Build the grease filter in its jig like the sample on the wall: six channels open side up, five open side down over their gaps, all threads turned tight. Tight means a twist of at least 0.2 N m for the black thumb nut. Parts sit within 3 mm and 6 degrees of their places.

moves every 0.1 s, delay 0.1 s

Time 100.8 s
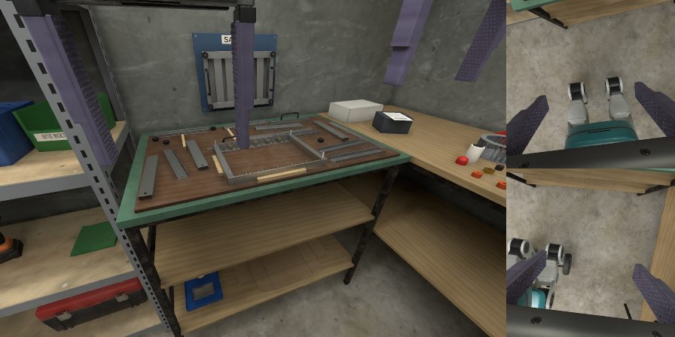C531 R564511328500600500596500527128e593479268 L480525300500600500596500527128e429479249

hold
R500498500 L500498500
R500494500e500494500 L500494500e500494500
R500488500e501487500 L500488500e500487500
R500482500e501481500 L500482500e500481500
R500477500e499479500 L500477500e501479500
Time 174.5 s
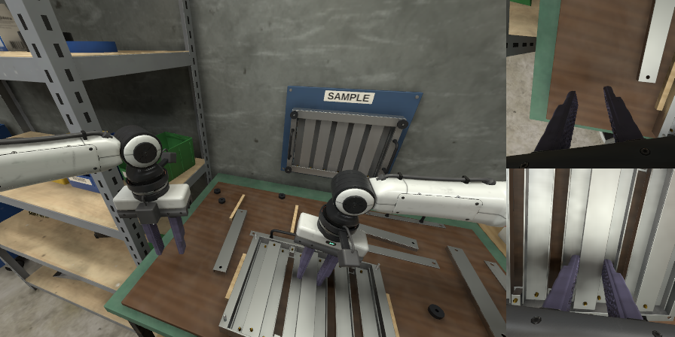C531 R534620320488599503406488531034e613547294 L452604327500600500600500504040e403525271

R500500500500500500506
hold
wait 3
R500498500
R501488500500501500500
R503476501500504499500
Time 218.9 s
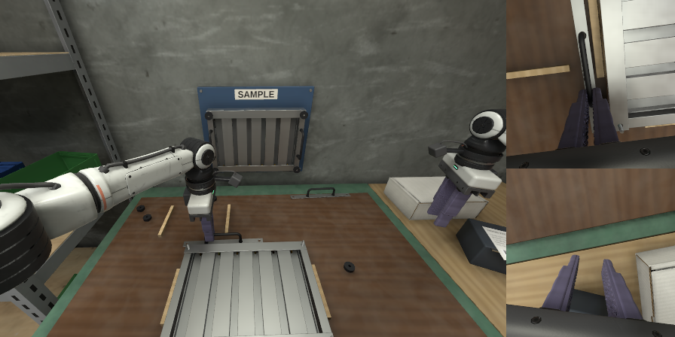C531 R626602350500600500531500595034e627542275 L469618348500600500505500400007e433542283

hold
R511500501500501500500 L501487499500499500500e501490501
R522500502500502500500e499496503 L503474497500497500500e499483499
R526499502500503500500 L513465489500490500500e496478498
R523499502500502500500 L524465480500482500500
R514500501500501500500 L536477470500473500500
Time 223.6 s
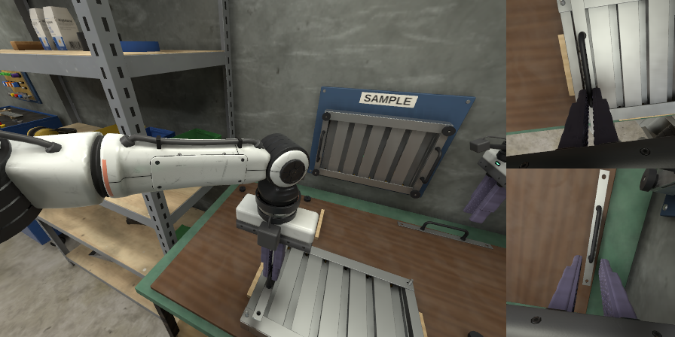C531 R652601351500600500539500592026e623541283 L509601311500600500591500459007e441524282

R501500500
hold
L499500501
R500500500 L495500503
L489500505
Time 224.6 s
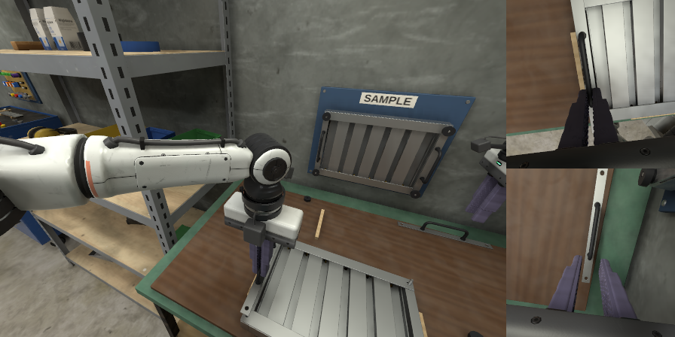C531 R652601351500600500539500592026e623541282 L504603314500600500591500458007e437525282

L500509501
L500510501
L500509500
L500506500
L500504500
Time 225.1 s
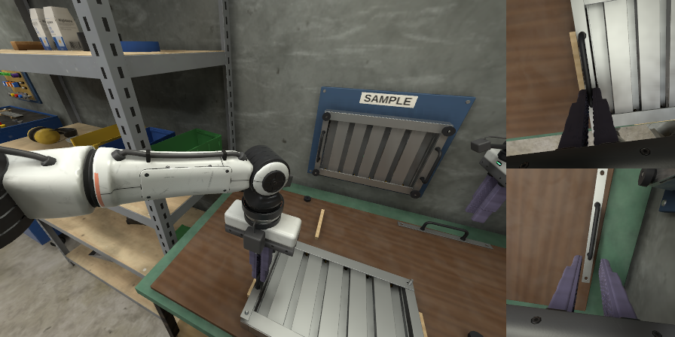C531 R652601351500600500539500592026e623541282 L504608314500600500591500458007e437528282

hold
hold
hold
R500509500 L501500500500500500515
R500519500
R500528501 L500500500
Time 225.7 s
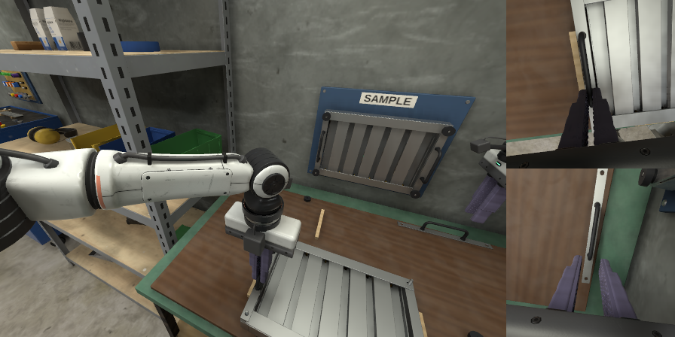C531 R652602351500600500539500592026e623541282 L504608314500600500591500458007e437528283

R499532501501500501500
R499526500
R500516500
R500509500
R500505500500500500474 L500497500
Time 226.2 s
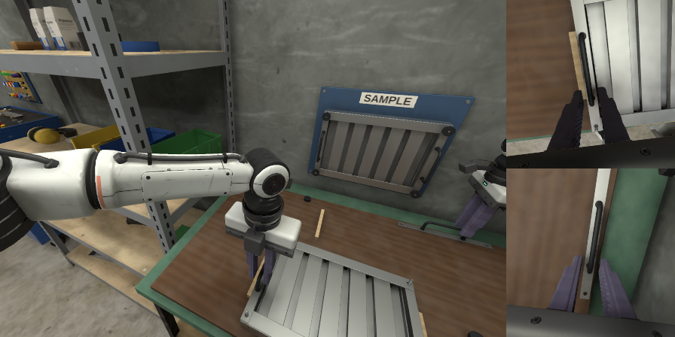C531 R652616351500600500539500592026e623545282 L504608314500600500591500458022e437528283

L499485500
L495473500501499500500e495482496
R500500500 L483477501501494500500
L470489502501489500500
L455497503502484499500
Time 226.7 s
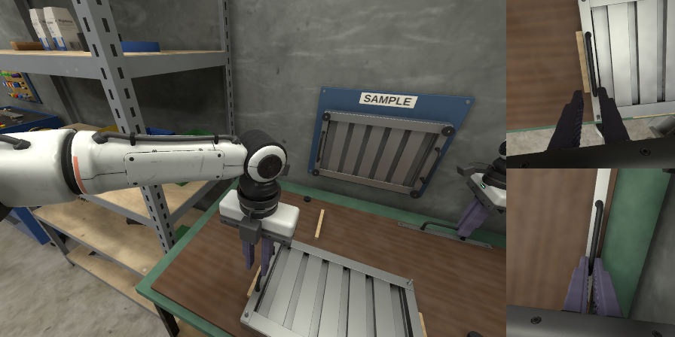C531 R652618351499600500539500592007e623546282 L500600314500600501592501461022e433523281

L445500504502481499500e452493485
L440501504502479499500e452493481
L440502504502479500500
L441502504502479501500
L447501503502481501500
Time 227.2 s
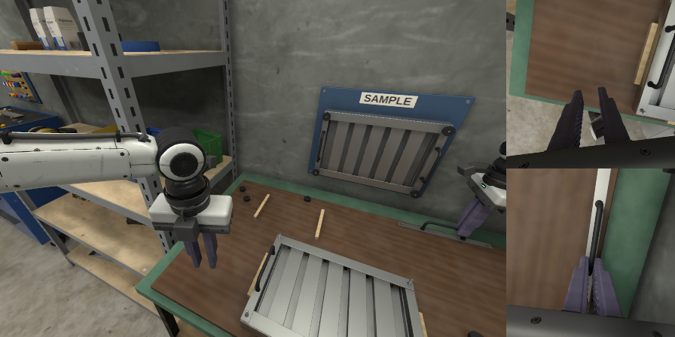C531 R652617351499600500539500592007e623546282 L468600317500600506600500500022e404520270

L460501502502486500500
L475500502501491500500
L489500501500496501500
L497500500
hold
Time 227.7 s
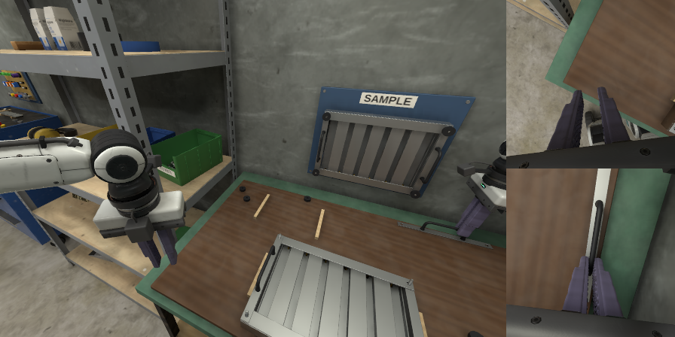C531 R652617351499600500539500592007e623546282 L453600318499600508598499519022e396520265

hold
R500491500
R500479500
R497464498500498500500 L500500500
R494454495500496500500
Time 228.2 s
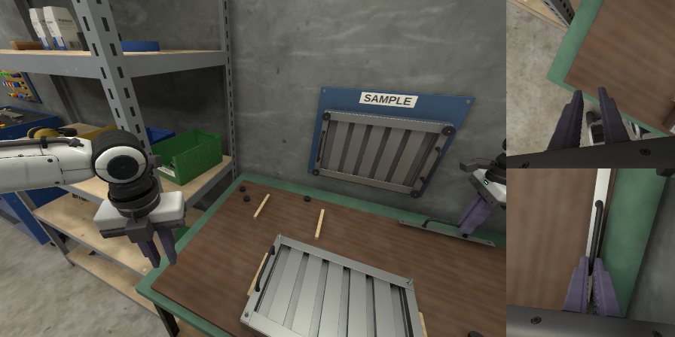C531 R652611351500600501539500592007e624543281 L453600318498600508598500519022e396520265

R484461486499489500500
R472475476499481500500
R463488467500475501500
R456496461499471501500
R452500458499468501500 L500500500
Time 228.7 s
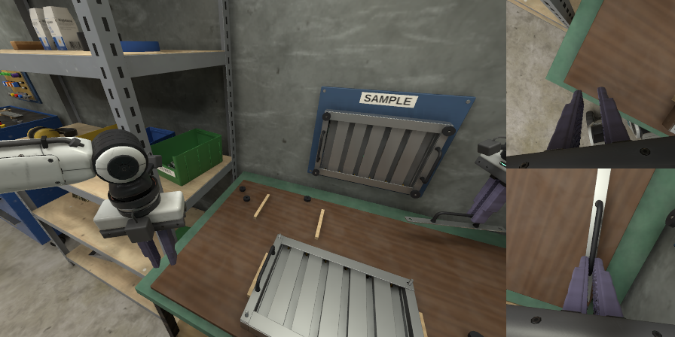C531 R639596340501600501508499600007e632541263 L453600318498600508598500519022e397520265

R450501457499466502500e510503463 Le501496499
R450501456498466502500
R450500457498466502500
R450500456498466501500
R449501456499466501500
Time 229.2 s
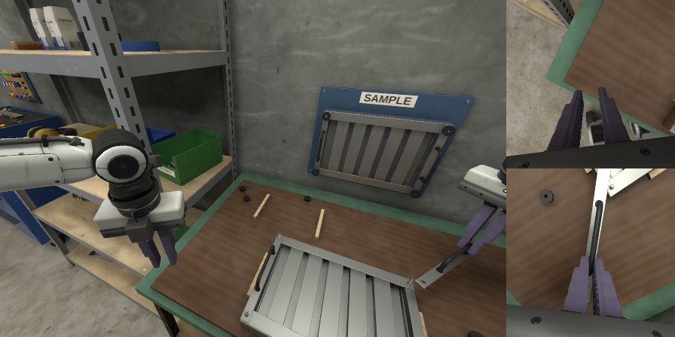C531 R612595317501600501447500585007e636542245 L453600318498600508598500519022e397519265

R451501457499467502500e501504485 Le500499500
R454500459498469502500e500505492
R463500468498476501500
R475501479498484501500
R487501489499491501500
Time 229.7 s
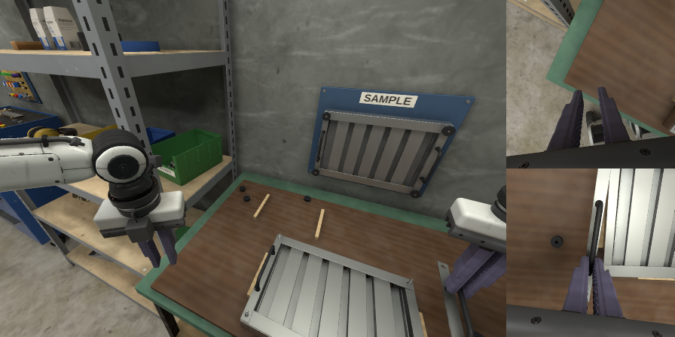C531 R591595298501600500413501549007e636543241 L453600318498600508598500519022e397519265

R495500496
hold
hold
R497503501
R494507503
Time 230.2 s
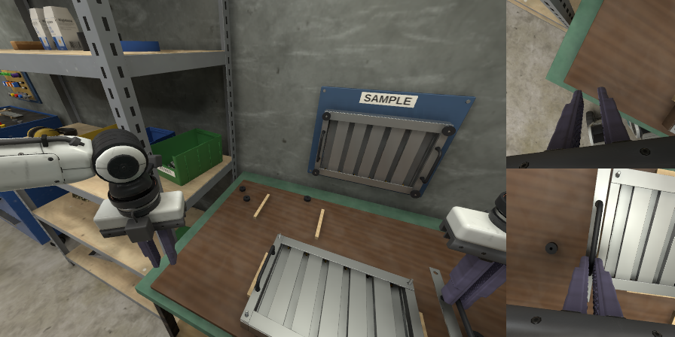C531 R587595295500600500409500542007e636543241 L453600318498600508598500519022e397519265

R490513505499500501500
R488516505
R489514505
R492510503
R496508502
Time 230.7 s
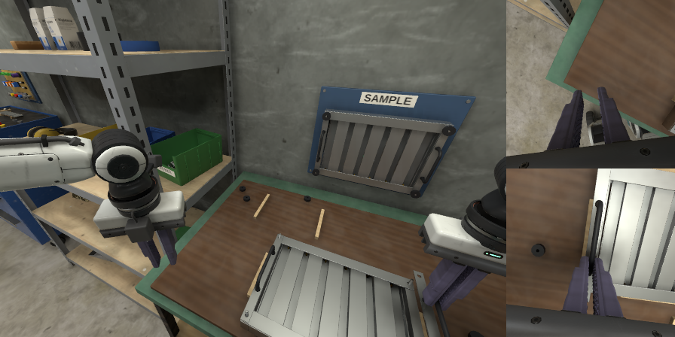C531 R582602298499600499409500542007e636542247 L453600318498600508598500519022e397519265

R499507500
R500508500
R500509500
R500509500
R500509500
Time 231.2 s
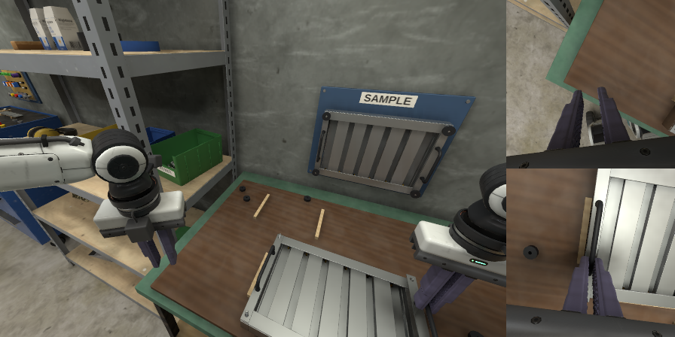C531 R581607298499600499409500542007e636542247 L453600318498600508598500519022e397519265

R500506500
R500503500
R500502500
hold
hold
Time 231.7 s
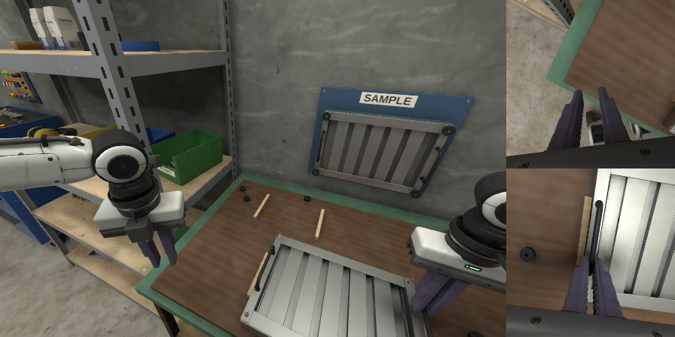C531 R581609298499600499409500542007e636542247 L453600318498600508598500519022e397519265

R500500500500500500515
hold
hold
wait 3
R500498500
R500484500
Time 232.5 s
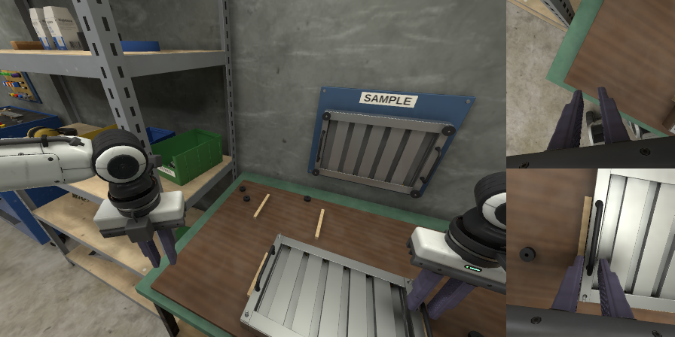C531 R581609298499600499409500542022e636542247 L453600318498600508598500519022e397519265

R499471503500502500500
R495475514499510501500
R491487528498519501500
R486496545497530502500
R481501556496538503516
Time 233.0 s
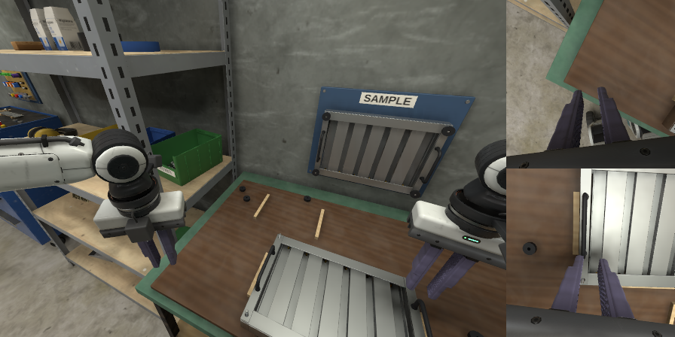C531 R579600304498600498417499555022e635541255 L453600318498600508598500519022e397519265

R479503561497541503500
R479503563498542503500e477497546 Le500499500
R479503564500543504500
R480502564501543504500
R480503564501543504500
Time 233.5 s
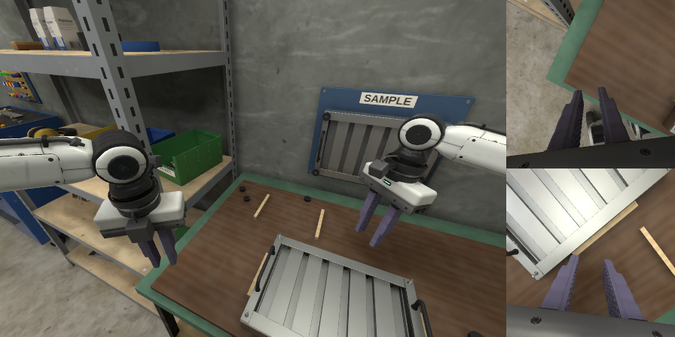C531 R568601337489599497479501598038e623541282 L453600318498600508598500519022e397519265

R480502566502543504500
R480502566503542504500e467498532
R481503566503542504500e463497531
R482503565504542503500e461498528
R484502560504539502500
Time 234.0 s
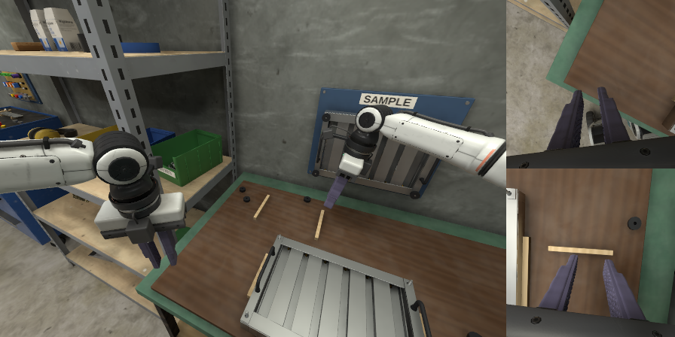C531 R557602376484598511562502578038e601541304 L453600318498600508598500519022e397519265

R488500546504529501500
R493500530504519501500
R498500515503509500500
hold
hold
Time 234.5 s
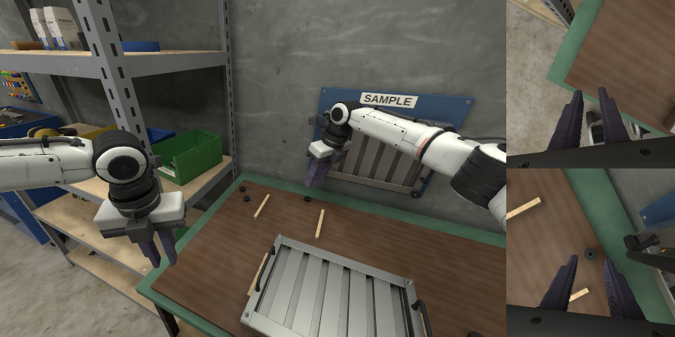C531 R552603393488597520587500549038e589541310 L453600318498600508598500519022e397519265

hold
hold
R499509502
R498520503
R497532504500501500500
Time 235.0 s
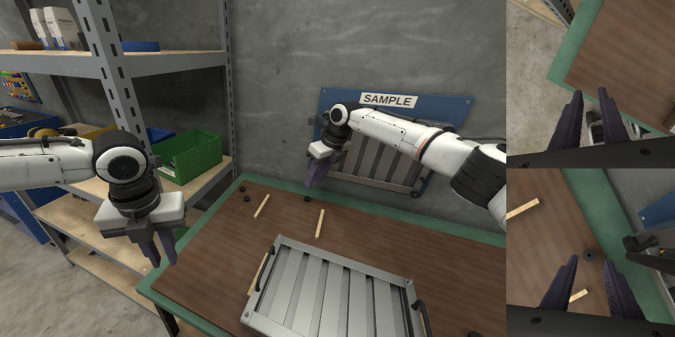C531 R552605394488597521587500549038e588543311 L453600318498600508598500519022e397519265

R497537505
R498533503
R499523501501500500500
R500514500
R500507500
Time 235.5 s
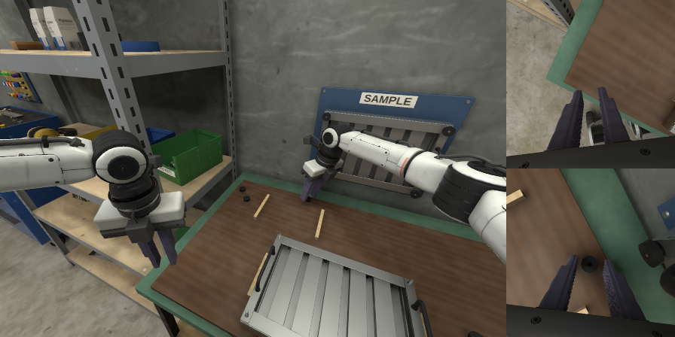C531 R551621395488597521588500548038e586550311 L453600318498600508598500519022e397519265

R500503500
hold
R500500500500500500462
hold
hold
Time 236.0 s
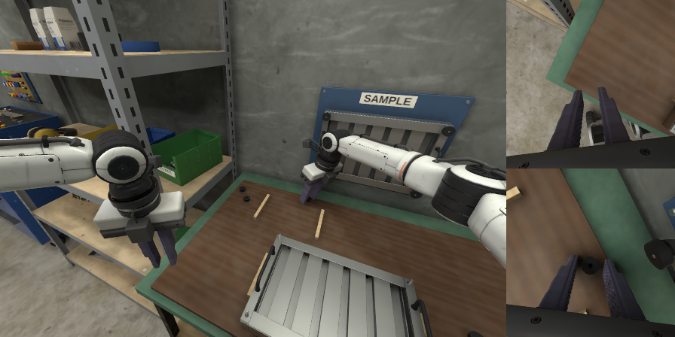C531 R551622395488597522588500548037e586550311 L453600318498600508598500519022e397519265

hold
hold
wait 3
R500493501 L492500500501497500500
R500483500e503489499 L481500501501494500500
R499468498e505482499 L464501501501489500500
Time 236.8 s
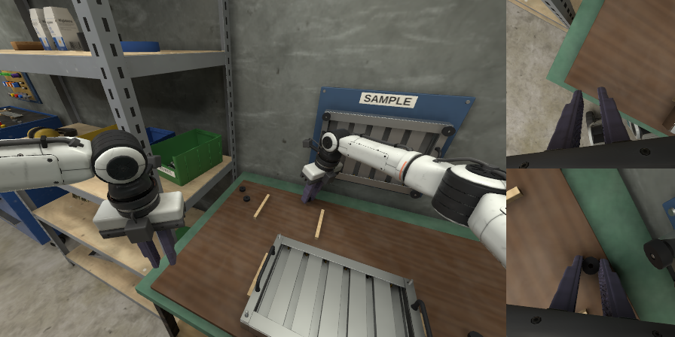C531 R551620395488597522588500548024e586548311 L450600318498600509597500522022e394519263

R497458495 L450501500502485501500
R491460483 L442501500502483501500
R485470472 L439501501502482501500
R485484471 L441501501502482501500e480503475
R488494477 L446501501502483502500
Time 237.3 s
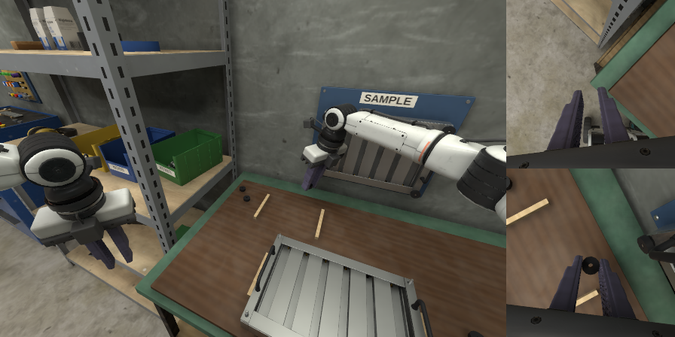C531 R547603389489597522588499548024e593541309 L425600318495599511588499547022e383521252

R493500487 L460501501501487502500
L475501500500492501500
R500501499 L488500500
L496500500
hold
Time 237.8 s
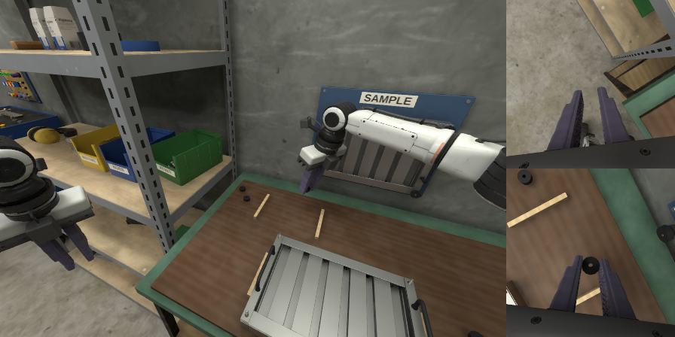C531 R544601382488597522588500548024e596540307 L406601319491599511577500564022e378523245

hold
hold
hold
B500500495
B500500486
B500500475
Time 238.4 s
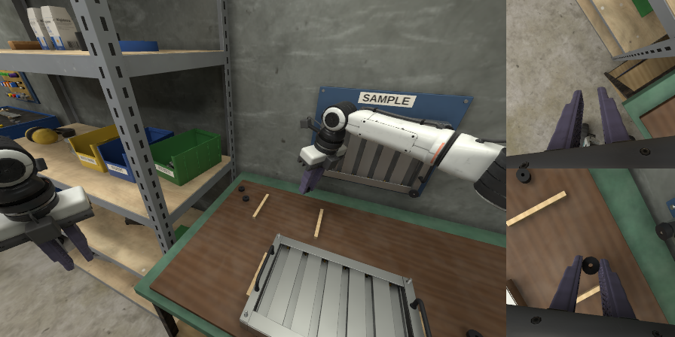C531 R544601382489597522588500548024e595540308 L406601319491599511577500564022e378523244

R501500500 L502500501 B500500466
R502500500 B500500457
B500500449
B500500441
B500500435
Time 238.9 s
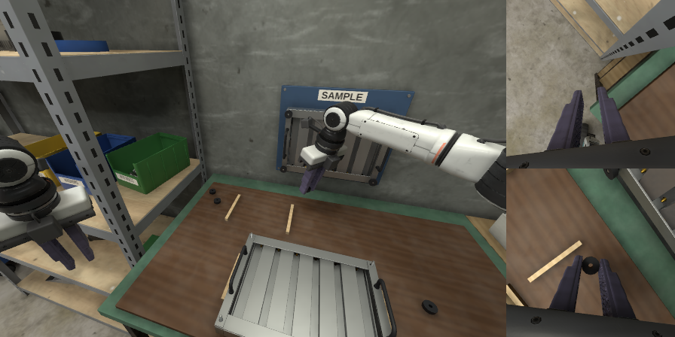C531 R544601382489597522588500548024e594540309 L406601319491599511577500564022e378523242

R501500500 L501499501 B500500430
B500500426
B500500423
B500500421
B500500421
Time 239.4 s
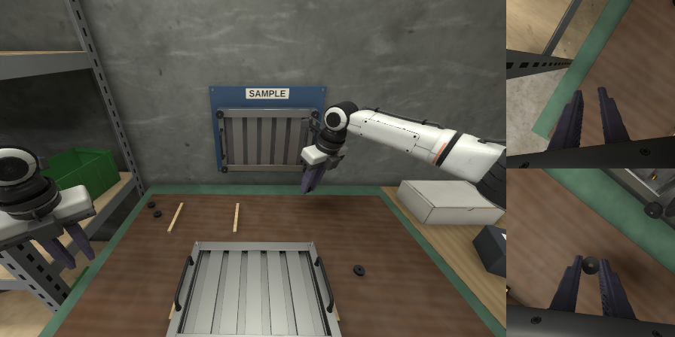C531 R544601382488597522588500548024e596540307 L406601319491599511577500564022e379523246

L500500500501500500500 B500500422
B500500424
B500500428
B500500433
B500500439
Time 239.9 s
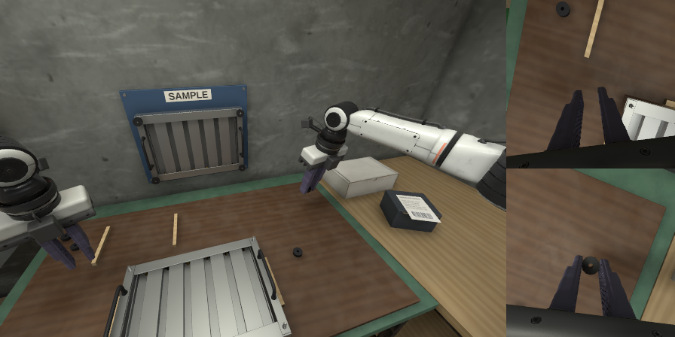C531 R544601382488597522588500548024e596540307 L406601319491599511577500564022e378523245

L499500499 B500500445
R499500500 B500500453
B500500462
R499500500 B500500472
R499500500 B500500481
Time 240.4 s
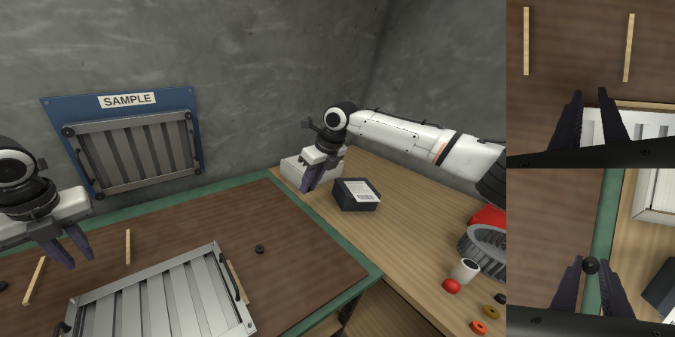C531 R544601382488597522588500548024e595540308 L406601319491599512577500564022e378523244

L499500499 B500500491
R499500500
hold
hold
hold
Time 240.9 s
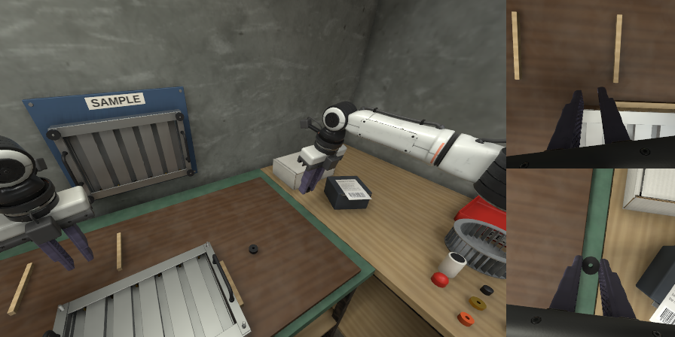C531 R544601382489597522588500548024e596540307 L406601319491599512577500564022e378523245

R492500496500494500500 L492500500500498500516
R482500490500486500500 L482500499501494500500
R467500481500476500500 L467501498501489501500
R455500474500466500500 L453501498501486502500
R448500469500460500500 L445501498501483502500e493503487
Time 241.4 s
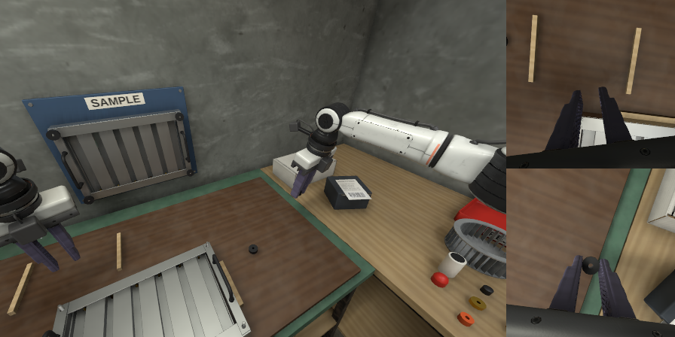C531 R533601376483597518571500570024e594541308 L395601318489599512569500572036e376524242

R447500468499458500500e479500509 L441501497502482502500e494502489
R447500467499458500500e473499511 L441501497502481502500e495503491
R446500467500458501500e469501511 L441501497501481502500
R446501467500457501500 L441501497501482503500
R448501467499457500500 L441501497501482503500
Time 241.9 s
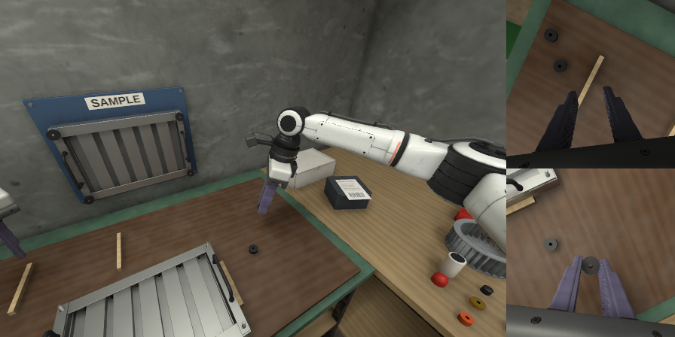C531 R504601358475597500499500600024e582542313 L363601317482598509540499592038e373526237

R448500467500458500500 L444501497501482503500
R449499468500458501500 L449501498501484503500
R451500469500459501500e447498501 L463500499500489502500
R455500472500463500500e447496497 L477500499500493502500
R467500479501472500500e459498495 L490500500
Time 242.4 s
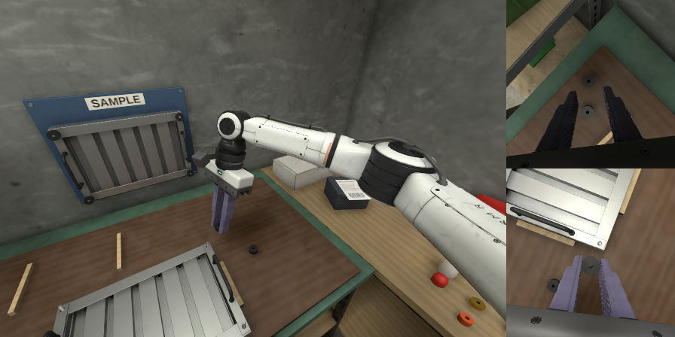C531 R476602341483597481428501569024e555543316 L337602316477597503513500599038e374530241

R480500487501482501500e475500496 L497500500
R491499495501492501500e489499498
Re497500500
R500500500500500500500
hold
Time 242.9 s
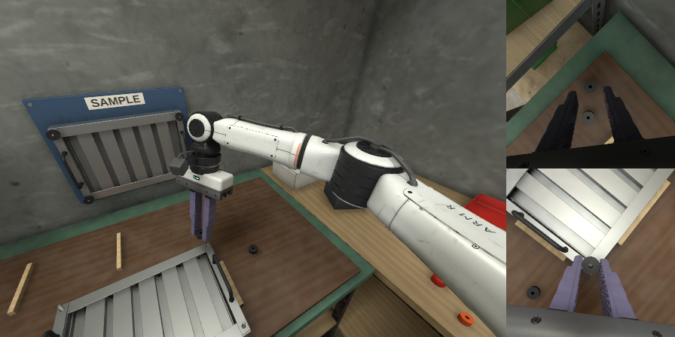C531 R468601336488597479414500551024e542542315 L336602316476597503512500599038e375530242

R500501500
R502506503
R503512506
R504516508499500500500
R504516507
R503513504
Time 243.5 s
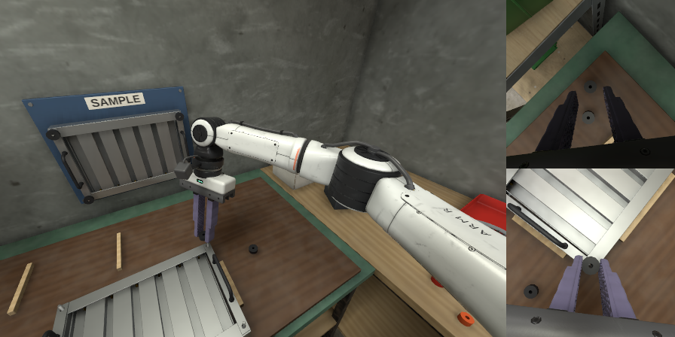C531 R469607339488597478414501551024e542545314 L336602316476597503512500599038e375530242

R501509502
R500509500
R500510500
R500508500
R500505500
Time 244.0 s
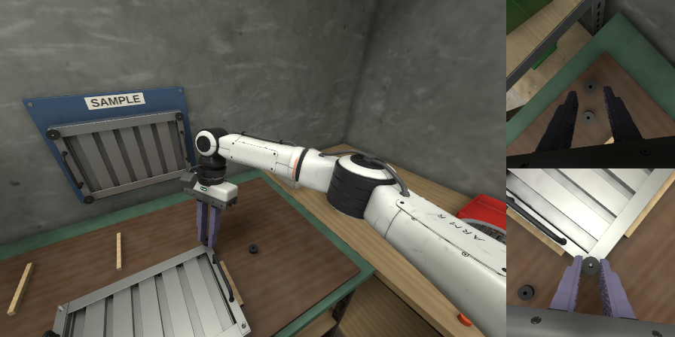C531 R470612339488597478414501551024e542548314 L336602316476597503512500599038e375530242

hold
hold
R500501500500500500510 L498509500
L497520500
L495532500500499500500e501511506
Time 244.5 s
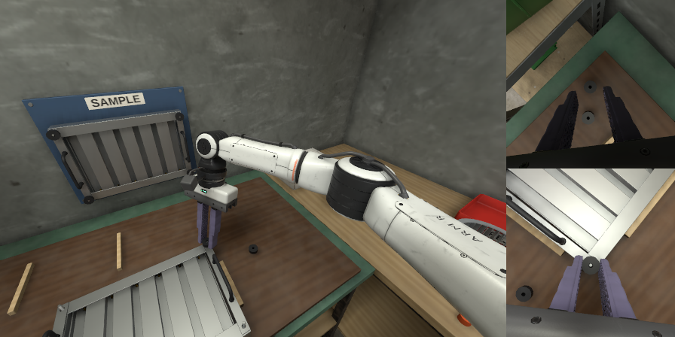C531 R469613339488597478414500551024e542548314 L335604316476597503512500599038e375532243

L494538501500499500500e503513508
R500501500 L496533500
L499524499
L500514500
R501497500500499500500 L500508500500500500462
